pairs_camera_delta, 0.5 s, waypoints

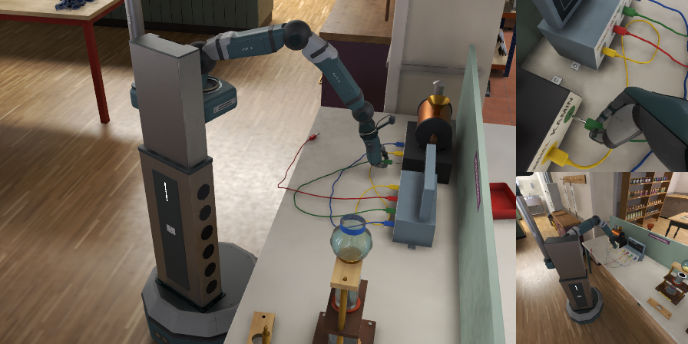R 469 -38 2148, 56 30 77, -21 95 -23, 5, tips 16 32 124, 16 58 126, 7 45 63. Base. Camera 1970, -2 -84 -54

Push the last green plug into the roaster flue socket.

position x=+13 y=+1 z=-4 rotation rx=+0.1 ry=+0.0 rz=-0.1 grip=-5 thumb thumb_x=+1 thumb_y=+9 thumb_z=-3 index index_x=+1 index_y=-9 index_z=-3 middle middle_x=+0 middle_y=+0 middle_z=+0 | base forward=+0 left=+0 turn_left=+0.0
